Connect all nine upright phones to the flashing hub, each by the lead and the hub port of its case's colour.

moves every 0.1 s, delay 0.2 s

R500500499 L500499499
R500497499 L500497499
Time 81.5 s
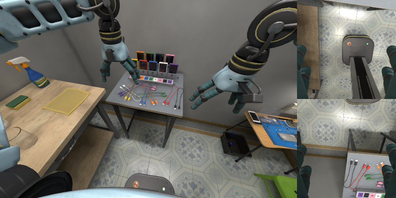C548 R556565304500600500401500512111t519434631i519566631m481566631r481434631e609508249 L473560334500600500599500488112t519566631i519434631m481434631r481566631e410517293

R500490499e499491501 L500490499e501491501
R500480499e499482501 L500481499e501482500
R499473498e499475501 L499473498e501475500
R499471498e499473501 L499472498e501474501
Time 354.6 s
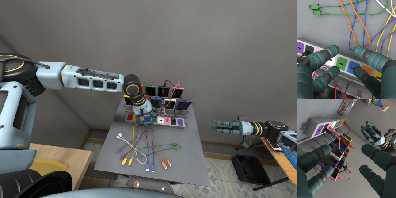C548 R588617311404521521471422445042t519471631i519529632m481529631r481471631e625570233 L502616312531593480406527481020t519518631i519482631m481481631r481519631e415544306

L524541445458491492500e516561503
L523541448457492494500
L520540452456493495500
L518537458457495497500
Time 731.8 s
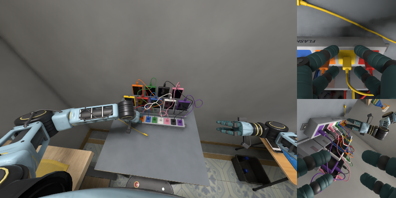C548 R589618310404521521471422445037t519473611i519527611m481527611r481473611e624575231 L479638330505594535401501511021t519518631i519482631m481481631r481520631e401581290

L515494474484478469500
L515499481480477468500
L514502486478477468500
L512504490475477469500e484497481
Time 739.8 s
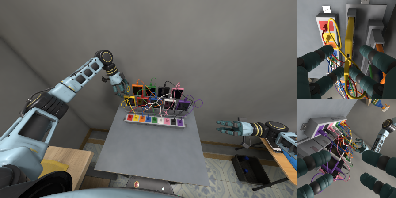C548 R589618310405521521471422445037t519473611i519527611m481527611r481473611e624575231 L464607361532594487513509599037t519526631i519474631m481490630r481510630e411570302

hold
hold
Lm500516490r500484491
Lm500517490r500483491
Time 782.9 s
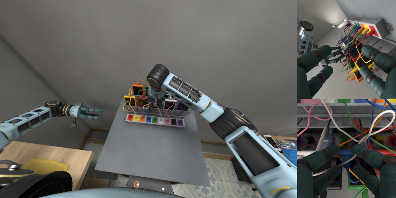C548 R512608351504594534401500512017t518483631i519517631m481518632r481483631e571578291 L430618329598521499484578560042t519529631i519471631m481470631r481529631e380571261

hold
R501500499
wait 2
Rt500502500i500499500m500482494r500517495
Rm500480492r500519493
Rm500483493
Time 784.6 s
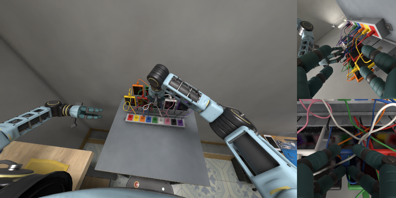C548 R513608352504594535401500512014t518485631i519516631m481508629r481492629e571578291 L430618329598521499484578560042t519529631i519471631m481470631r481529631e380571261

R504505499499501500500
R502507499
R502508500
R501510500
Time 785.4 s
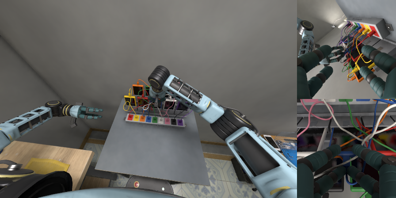C548 R513609352504593535401500512014t518485631i519516631m481508628r481492628e572579291 L430618329598521499484578561042t519529631i519471631m481470631r481529631e380572262

R502500500t500497500i500503500m500513503r500487503
R502499500500501500500m500515504r500485504
Rm500516504r500484504
Rm500512503r500493502
R500496497m500508501r500501500
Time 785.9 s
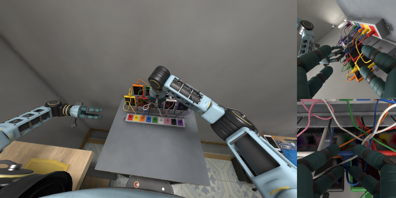C548 R514609352504593536401500513020t518482631i519518631m481517631r481483631e572579290 L430618329598521499484578560042t519529631i519471631m481470631r481529631e380571261

R500490495
R501483492m500503500
R503474489m500501500
R507467487m500499500
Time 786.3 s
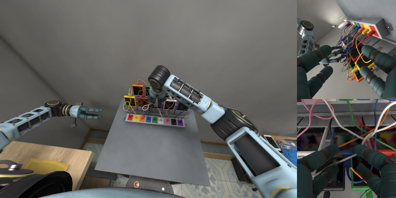C548 R514608351505593536401500513020t518482631i519519631m481524632r481480631e572578291 L430618329598521499484578560042t519529631i519471631m481470631r481529631e380571261

R514465491500499500500m500495500e513479505
R520468498m500494499e520471505
R525478511e520470504
R526488522499500500500m500496499e514477502
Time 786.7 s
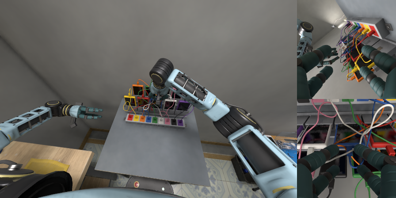C548 R516597348504593536401500513020t518482631i519519631m481523632r481481631e577573292 L430618329598521499484578560042t519529631i519471631m481470631r481529631e380571261

R524499531
R519507533499500500500
R514510529
R509510523
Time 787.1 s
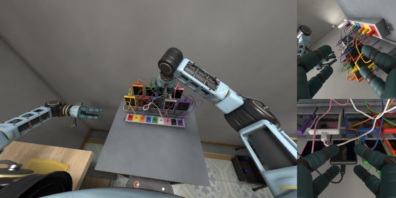C548 R524594355504594535401500512020t518482631i519519631m481519631r481481631e579567293 L430618329598521499484578560042t519529631i519471631m481470631r481529631e380572261

R505506513
hold
hold
R501500499
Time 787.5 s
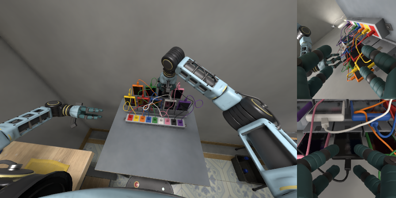C548 R527597363504594534401500512020t518482631i519519631m481518631r481481631e578566293 L430618329598521499484578560042t519529631i519471631m481470631r481529631e380571261

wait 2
R501500500
R501500502
R501501504
R501501506
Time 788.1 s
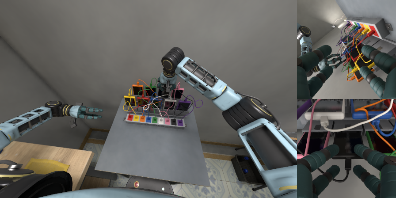C548 R527597363504594535401500512020t518482631i519519631m481518631r481481631e578567293 L430618329598521499484578560042t519529631i519471631m481470631r481529631e380572261

R501502506
R501501506500499501500
R501501506
R502501504
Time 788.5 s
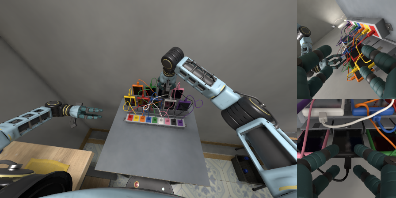C548 R527598365504594535401500512020t518482631i519519631m481518631r481481631e576566293 L430618329598521499484578560042t519529631i519471631m481470631r481529631e380572261

R502501502500500500500
R501500500
hold
hold
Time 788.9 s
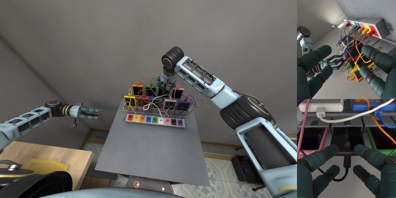C548 R527598367504594534401500512020t518482631i519519631m481518631r481481631e576566294 L430618329598521499484578560042t519529631i519471631m481470631r481529631e380572261

Rt500501500m500499500
Rt500503500i500497500m500480493r500519494
Rr500520493
Ri500497500
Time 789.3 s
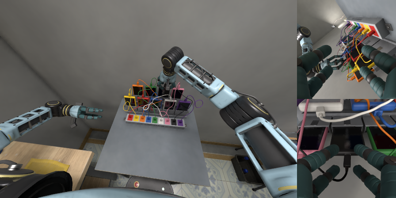C548 R527598367504594534401500512019t518483631i519518631m481515630r481484631e576566294 L430618329598521499484578560042t519529631i519471631m481470631r481529631e380572261

Rm500484493r500514493
Rm500480490r500520490
hold
Rm500481490
Rr500520489
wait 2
R501501499
R500503499
R500505499499500500500
R500507499
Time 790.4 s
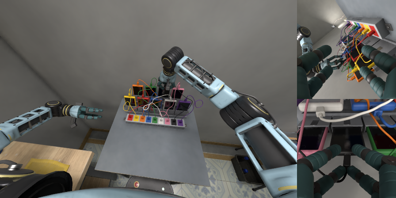C548 R527598367504594534401500512014t518485631i519515631m481508629r481492629e576566294 L430618329598521499484578560042t519529631i519471631m481470631r481529631e380572261

R500509499
R501511500
R501510500
hold
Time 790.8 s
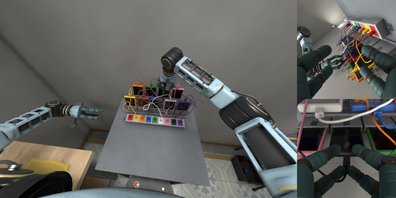C548 R527599368504594534401500512014t518485631i519515631m481508629r481492629e575566294 L430618329598521499484578561042t519529631i519471631m481470631r481529631e380572261

hold
R502504500500500500500t500497500i500503500m500497499r500503499
R502499499m500513503r500488503
R502498499500501500500m500515503r500486503
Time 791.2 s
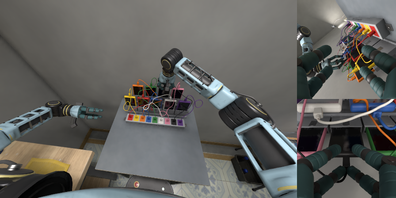C548 R526599368504593535401500512015t518484631i519516631m481508628r481491629e575567295 L430618329598521499484578561042t519529631i519471631m481470631r481529631e380572262

Ri500501500m500516503r500485503
Rm500507502r500489502
R500496497m500499500r500493501
R500490493r500496501
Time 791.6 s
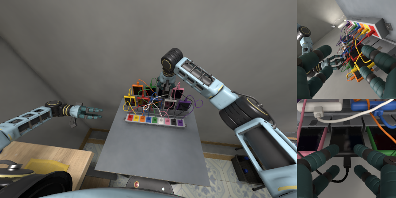C548 R526599367504593535401500512020t518482631i519518631m481522632r481478632e576566293 L430618329598521499484578560042t519529631i519471631m481470631r481529631e380571260

R501483487m500496499r500499500
R502479476r500502500
R504479465r500505499
R506486457r500506499
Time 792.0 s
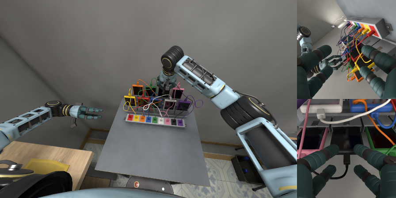C548 R527595364504593536401499512020t518482631i519518631m481519631r481475632e578566293 L430618329598521499484578560042t519529631i519471631m481470631r481529631e380571260

R509495453r500505499
R513507455
R515519460
R516531472r500501500
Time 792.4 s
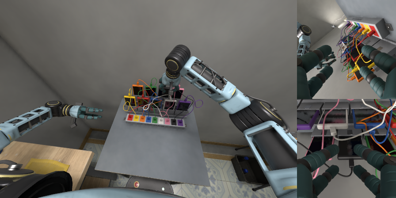C548 R529592350504593536401499512020t518482631i519518631m481518631r481481631e586569290 L430618329598521499484578560042t519529631i519471631m481470631r481529631e380572261

R514538484e519516485
R511536496
R507528503499500500500
R504517504
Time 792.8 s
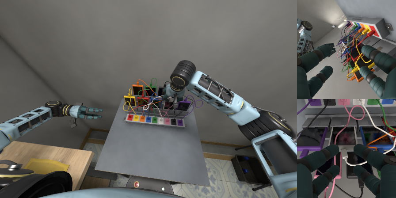C548 R533603343504593536401500512020t518482631i519518631m481518631r481482631e593574285 L430618329598521499484578560042t519529631i519471631m481470631r481529631e379572261

R503508502
hold
hold
hold
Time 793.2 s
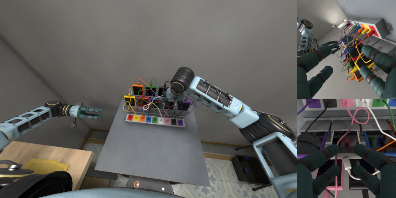C548 R534607345504594535401500512020t518482631i519518631m481518631r481482631e593575284 L430618329598521499484578560042t519529631i519471631m481470631r481529631e380571261

hold
R500500500
R500501502500499500500
R499501504
R499501505499499500500
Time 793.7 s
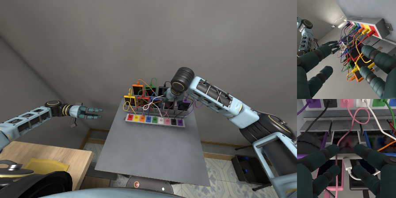C548 R534607345504594535401500512020t518482631i519518631m481518631r481482631e593575284 L430618329598521499484578560042t519529631i519471631m481470631r481529631e380571261

R499501506
R500502506
R500502506
R500501504
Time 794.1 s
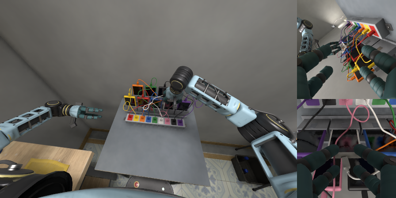C548 R534608347504594534401500511020t518482631i519518631m481518631r481482631e592575285 L430618329598521499484578560042t519529631i519471631m481470631r481529631e380571261

hold
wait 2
Rt500503500i500497500m500490500r500510500
R501500499m500480493r500520493
hold
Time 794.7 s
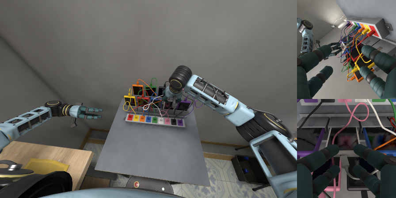C548 R533608349504594534401500511020t518482631i519518631m481518631r481482631e591575285 L430618329598521499484578560042t519529631i519471631m481470631r481529631e380571261

Rm500487494r500518490
Rm500481489r500521487
Rm500479487
Rr500521488
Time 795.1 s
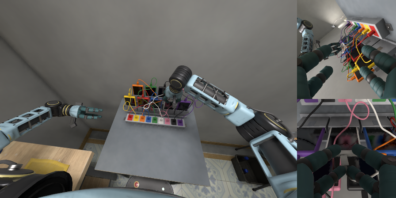C548 R533608349504594534401500511014t518485631i519515631m481508629r481492629e591575285 L430618329598521499484578560042t519529631i519471631m481470631r481529631e379571261

Rm500479488
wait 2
R501500499
R504500499
R506501499
R506502499
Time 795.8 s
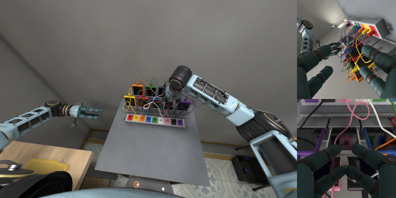C548 R533608349504594534401500512014t518485631i519515631m481508629r481492629e591575285 L430618329598521499484578560042t519529631i519471631m481470631r481529631e379571261

R505503499
R503505500
R503507500499500500500
R502509500
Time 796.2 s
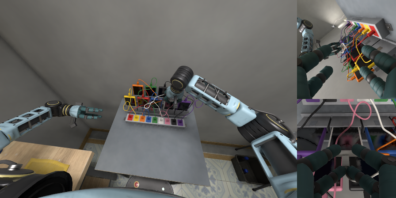C548 R535609349504594534401500511014t518485631i519515631m481507629r481492629e592575285 L430618329598521499484578560042t519529631i519471631m481470631r481529631e380571261

R502510500
R502510500
hold
hold
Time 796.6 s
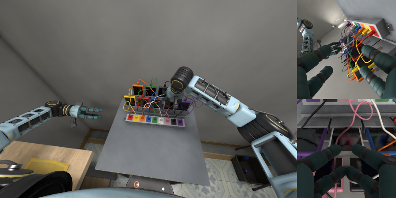C548 R535609349504594535401500511014t518485631i519515631m481506628r481493628e592576285 L430618329598521499484578561042t519529631i519471631m481470631r481529631e380572262

R501504500500500500500t500497500i500503500m500501500r500498501 L514498500t500494500i500506500m500506500r500494500
R501500499501501500500m500516504r500485504 L527495500t500488500i500512500m500512500r500488500e500504494
R501499499m500518504r500483504 L543488500t500491500i500509500m500509500r500491500e501509492
R501498499m500519504r500483504 L552481500500499502500t500489497i500517495m500518495r500483495e501510491
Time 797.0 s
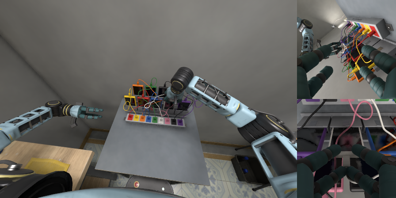C548 R535609350504593536401500511016t518484631i519516631m481506628r481493628e593576285 L432617329598521499484578561037t519527631i519473631m481473631r481527631e380572261

Rm500509502r500494502 L556473502500497508500t500497500i500504500m500504500r500496500e499502492
R501496497m500500501r500502500 L555467505501494516500t500488495i500518493m500518493r500482493e496490497
R500489493m500495499r500505499 L552463510501491523500t500476488i500533480m500532480r500468480
R500481486m500495499 L548462514501489527500t500502501i500496502m500496502r500504502
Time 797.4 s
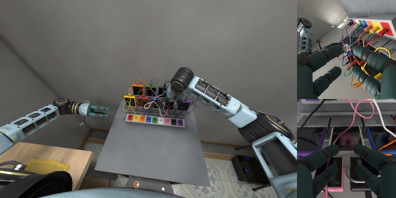C548 R535609349504593536401500512020t518482631i519518631m481524632r481477632e593576284 L449612330597526500479577560014t519516630i519486629m481486630r481514629e379573258

R501471473 L543463517501488529500
R505467460500498503500 L537466520501487530500t500510504i500486505m500488505r500512505
R515471450501493511500m500499500 L532470523502486530500
R526480445503487520500 L529474526502485530500i500497501m500497501r500503501
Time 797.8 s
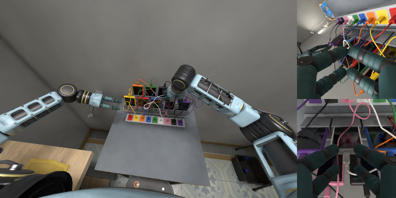C548 R535602343504593536401499512020t518482631i519518631m481519631r481481631e595574283 L464601335583555510450566556010t519514630i519488630m481487630r481513630e380569264

R538491446504483527500 L527478529503485531500m500499500
R546499450506480531500 L525482531503485531500
R551506455507479533500 L523487533503485531500
R552510460508479533500 L521493536502485530500e556486558
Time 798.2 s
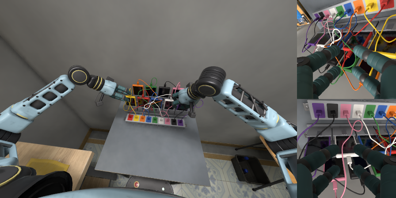C548 R543596326477590538403477497020t518482631i519518631m481518631r481482631e617575260 L473593344557579522423543547018t519517631i519483631m481483631r481517631e392573283

R553513467509480532500 L518501540502486529500e557482551
R556515477510484530500 L515509543502488527500
R561519488511487529500 L511516541502491519500
R564524494511489529500 L507519534501495511500
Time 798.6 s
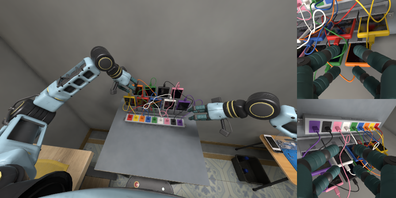C548 R557600313437570532423444471020t518482631i519518631m481518631r481482631e628551226 L478592357524592531407513534018t519518631i519483631m481483631r481517631e409569302

R556525495511489526500 L503515522
R543524496509490522500 L500509510
R533523497508492517500
R527523498506493515500e495551514
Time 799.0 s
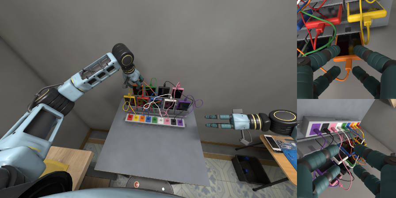C548 R577607310414543529449427455020t518482631i519518631m481518631r481482631e628553225 L481596368509594532404499528018t519517631i519483631m481483631r481517631e418568305

R524525500505494513500e491556514 L498501499
R519525501503495511500e487556512
R512518501
R504510499
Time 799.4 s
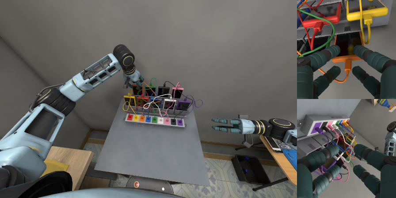C548 R587615310406525524466423446020t518482631i519518631m481518631r481482631e626569230 L481597368509594533404499528018t519517631i519483631m481483631r481517631e418568305

hold
hold
hold
hold
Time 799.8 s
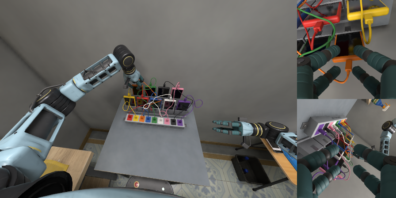C548 R589618310405520522471422444020t518482631i519518631m481518631r481482631e624574231 L481597368509594533404499528018t519517631i519483631m481483631r481517631e418568305

hold
R498499499
R497499499
R497499499
hold
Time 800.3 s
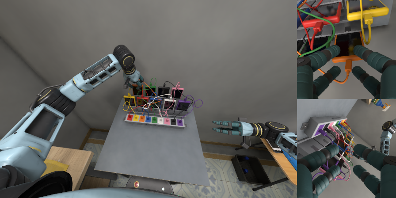C548 R589618310405521522470422445020t518482631i519518631m481518631r481482631e624574231 L481597368509594533404499528018t519517631i519483631m481483631r481517631e418568305

R498499499
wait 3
L499500500
L499500503
L500501505
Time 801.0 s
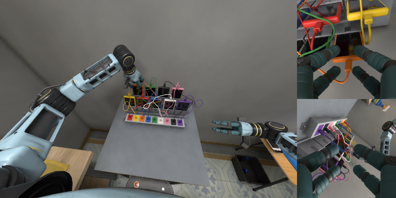C548 R588618310405521522470422445020t518482631i519518631m481518631r481482631e624574231 L481597368509594533404499528018t519517631i519483631m481483631r481517631e418568305

L500501506
L500501506501500499500
L500501506
L500501506
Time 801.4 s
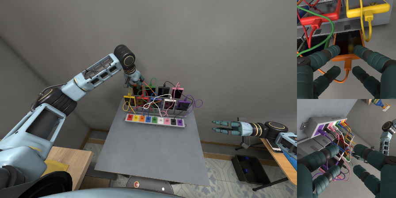C548 R588618310405521522470422445020t518482631i519518631m481518631r481482631e624574231 L481598370509594533404500528018t519517631i519483631m481483631r481517631e419568306

hold
hold
hold
hold
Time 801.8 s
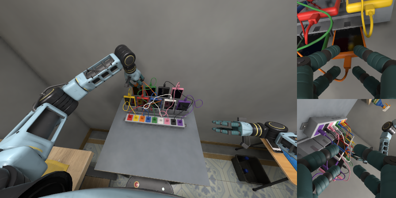C548 R588618310405521522470422445020t518482631i519518631m481518631r481482631e624574231 L482598372510594533404500528018t519517631i519483631m481483631r481517631e420568306

hold
hold
L498499499
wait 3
Lt500498501i500502500m500516496r500484496
Lm500519493r500481493
hold
Lm500514493r500486493
Lm500520488r500480488
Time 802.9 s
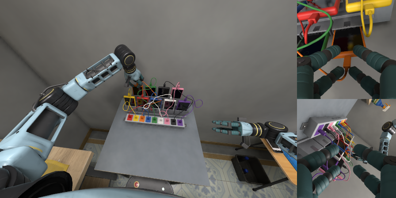C548 R588618310405521522470422445020t518482631i519518631m481518631r481482631e624574231 L481598372510594533404500528015t519516632i519484631m481492629r481509629e420568306

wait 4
L498499499
L496499500
L496500500
L497502500
